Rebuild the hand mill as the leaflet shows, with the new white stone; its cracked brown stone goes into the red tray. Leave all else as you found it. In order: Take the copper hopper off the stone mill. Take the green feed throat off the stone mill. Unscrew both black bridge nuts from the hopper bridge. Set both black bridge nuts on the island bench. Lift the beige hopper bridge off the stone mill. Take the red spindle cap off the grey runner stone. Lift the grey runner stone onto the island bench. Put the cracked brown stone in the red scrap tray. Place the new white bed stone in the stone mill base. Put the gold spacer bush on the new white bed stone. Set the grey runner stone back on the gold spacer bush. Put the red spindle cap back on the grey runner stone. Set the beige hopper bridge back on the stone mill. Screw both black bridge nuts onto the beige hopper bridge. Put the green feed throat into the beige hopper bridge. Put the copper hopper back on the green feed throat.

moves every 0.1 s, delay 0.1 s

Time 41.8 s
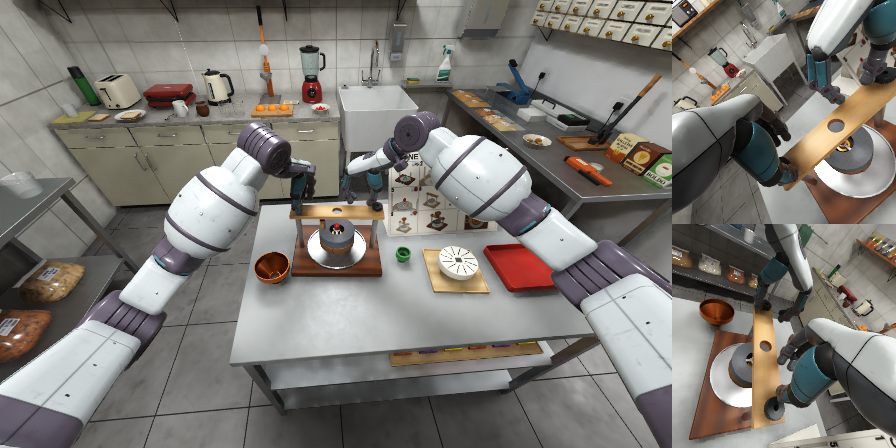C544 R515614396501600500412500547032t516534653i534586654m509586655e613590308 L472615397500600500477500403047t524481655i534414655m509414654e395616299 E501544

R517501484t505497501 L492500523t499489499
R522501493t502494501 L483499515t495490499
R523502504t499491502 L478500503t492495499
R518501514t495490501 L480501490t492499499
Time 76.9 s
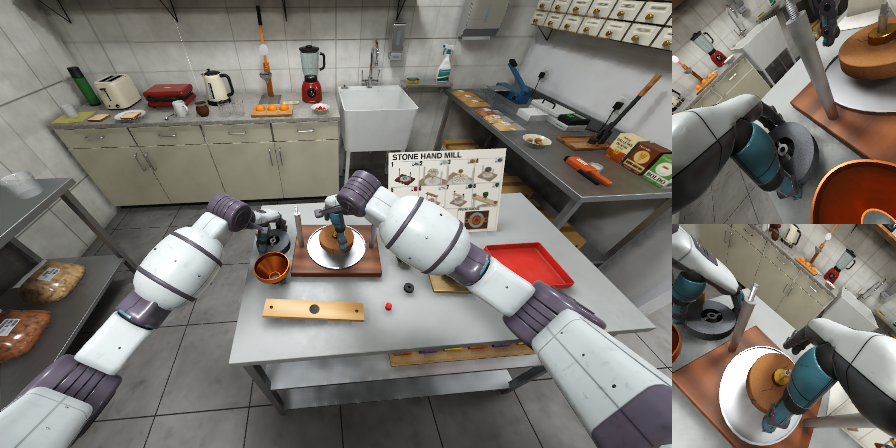C545 R497640391500600500472500596119t522486652i534630654m509631655e597613302 L440662397499600500469500405106t520503653i534377655m510378655e381627273 E501544

hold
hold
hold
hold
hold
hold
hold
hold
hold
hold
hold
Lt505450498m499524499
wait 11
R500508501 L500499500t505456499i498524503m499521499
R500516502t500508502i500495501m500498500 L500501500t502480502i499511502m499510500
R500519501t500511502i500492501m500494500 Lt499500500i501500500m500500501
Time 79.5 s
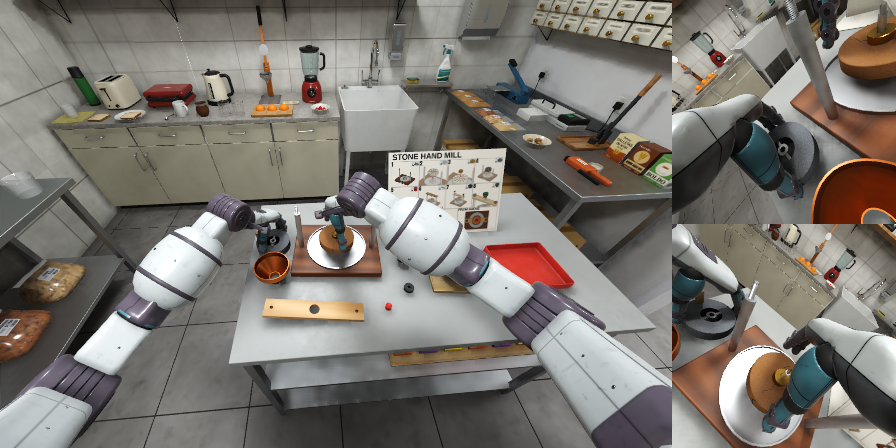C545 R497643391500600500472500596119t522486652i534629654m509631655e597613301 L440662397499600500469500405106t521504653i534376655m509378654e381627273 E501544

R500515500i500493501m500491500 Lt499500500i500499500m500499500
R500509500t500501500i500495500m500490500 Lt499500500
Rt500509502i499495501m500498500 Lt500500501i500500501m500499500
R500502500t501530503i499486503m500490501 L500500500t500501500i500499500m500499500
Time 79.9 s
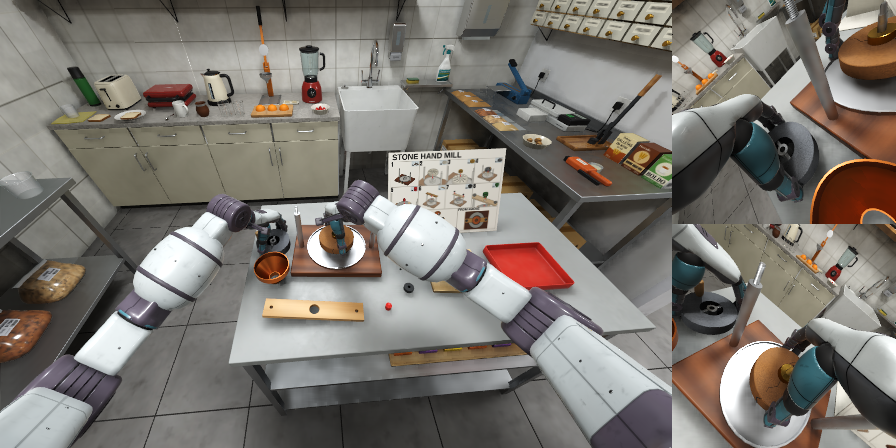C544 R497647392500600500472500596112t521491652i534623654m509623654e597615300 L440662397500600500469500405111t520506653i534374654m509375654e381627273 E501544

Rt502549501i499478503m500482500 Lt500505499i500497499m500495500
Rt503554499i499474503m500478500 Lt501507498i500497499m500495500
Rt503553498i498473502m500477499 Lt501506499i500497499
Li500499500m500499500
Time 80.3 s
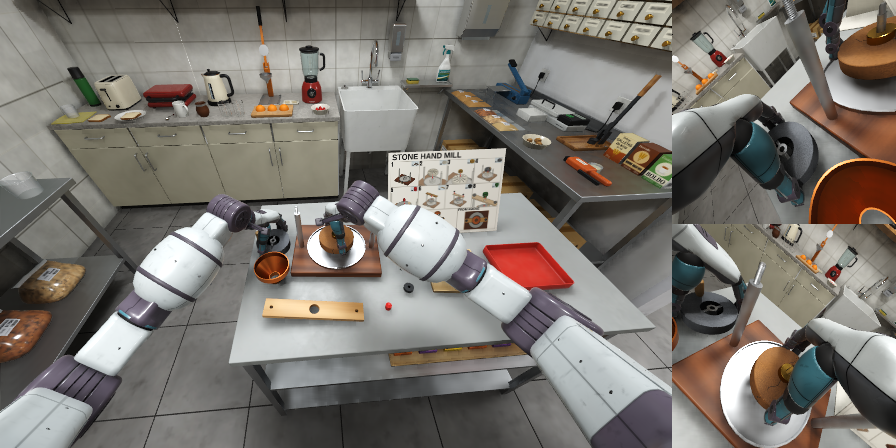C544 R497647392500600500472500596108t521494653i534623655m509623655e597615300 L440662397500600500469500405119t521512652i534370653m509371655e381627273 E501544

Li500501501
Lt500499500
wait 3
L500500502
hold
